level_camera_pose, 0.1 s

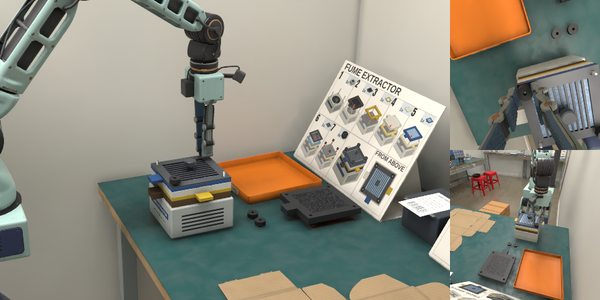R -42 650 1592, 0 100 0, 40 0 -92, 23. Base. Camera 806, 0 38 92, 100 -1 0
R490663648500600500540500408023 B500500500

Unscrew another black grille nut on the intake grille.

R490663647500600500494500400034
